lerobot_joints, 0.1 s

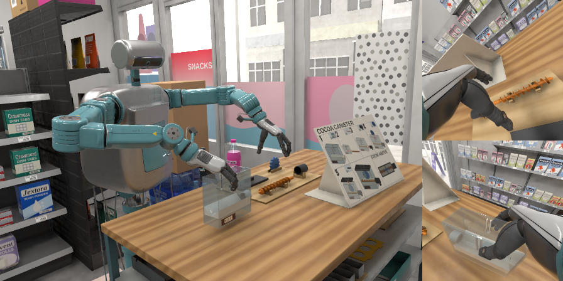R joints 88 71 -90 113 56 -42 85, 544 -281 143, 17 49 -85, 95 -32 0, 58, tips 15 11 124, 20 84 125, 4 84 125. L joints 99 24 -95 82 62 -63 56, 622 84 152, 0 0 -100, -98 18 0, 96, tips 15 12 123, 21 -106 124, 4 -106 125. Torso joints 320. Base. Camera 892 -1225 493, -37 91 -21, 93 37 -5
{"right_j1.pos": 87.6, "right_j2.pos": 71.4, "right_j3.pos": -90.4, "right_j4.pos": 112.7, "right_j5.pos": 55.6, "right_j6.pos": -42.4, "right_j7.pos": 85.1, "right_grip.pos": 60, "right_thumb_x.pos": 14.7, "right_thumb_y.pos": 11.3, "right_thumb_z.pos": 124.4, "right_index_x.pos": 20.4, "right_index_y.pos": 84.0, "right_index_z.pos": 125.4, "right_middle_x.pos": 3.8, "right_middle_y.pos": 84.4, "right_middle_z.pos": 125.1, "left_j1.pos": 98.6, "left_j2.pos": 23.8, "left_j3.pos": -95.2, "left_j4.pos": 81.5, "left_j5.pos": 62.4, "left_j6.pos": -62.6, "left_j7.pos": 55.9, "left_grip.pos": 100, "left_thumb_x.pos": 15.2, "left_thumb_y.pos": 12.0, "left_thumb_z.pos": 123.1, "left_index_x.pos": 21.2, "left_index_y.pos": -105.7, "left_index_z.pos": 124.2, "left_middle_x.pos": 4.1, "left_middle_y.pos": -106.2, "left_middle_z.pos": 125.3, "t1.pos": 319.8, "forward.pos": 0.0, "left.pos": 0.0, "turn_left.pos": 0.0}

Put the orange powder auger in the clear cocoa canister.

{"right_j1.pos": 87.3, "right_j2.pos": 75.3, "right_j3.pos": -91.0, "right_j4.pos": 115.2, "right_j5.pos": 60.5, "right_j6.pos": -38.8, "right_j7.pos": 77.7, "right_grip.pos": 45, "right_thumb_x.pos": 17.2, "right_thumb_y.pos": 44.6, "right_thumb_z.pos": 117.2, "right_index_x.pos": 20.1, "right_index_y.pos": 63.1, "right_index_z.pos": 122.4, "right_middle_x.pos": 4.2, "right_middle_y.pos": 71.5, "right_middle_z.pos": 123.0, "left_j1.pos": 93.7, "left_j2.pos": 21.9, "left_j3.pos": -96.7, "left_j4.pos": 76.4, "left_j5.pos": 59.7, "left_j6.pos": -56.9, "left_j7.pos": 53.9, "left_grip.pos": 100, "left_thumb_x.pos": 15.2, "left_thumb_y.pos": 12.0, "left_thumb_z.pos": 123.1, "left_index_x.pos": 21.2, "left_index_y.pos": -105.7, "left_index_z.pos": 124.2, "left_middle_x.pos": 4.1, "left_middle_y.pos": -106.2, "left_middle_z.pos": 125.3, "t1.pos": 320.3, "forward.pos": 0.0, "left.pos": 0.0, "turn_left.pos": 0.0}
